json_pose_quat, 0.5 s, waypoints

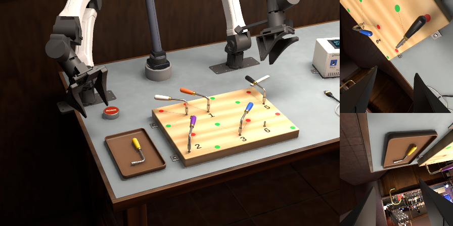R 296 -332 116, 75 29 -60, -29 95 10, 75. L 329 245 163, 62 -25 -74, -31 79 -53, 64. Camera 1459 -621 877, -76 35 -55, 42 91 -1
{"right": {"position": [0.296, -0.332, 0.116], "rotation": [0.434, -0.111, 0.887, 0.110], "gripper": 0.075}, "left": {"position": [0.329, 0.245, 0.163], "rotation": [0.285, -0.241, 0.902, -0.217], "gripper": 0.064}}

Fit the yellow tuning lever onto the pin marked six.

{"left": {"position": [0.392, 0.110, 0.202], "rotation": [0.168, -0.143, 0.941, -0.258], "gripper": 0.056}}
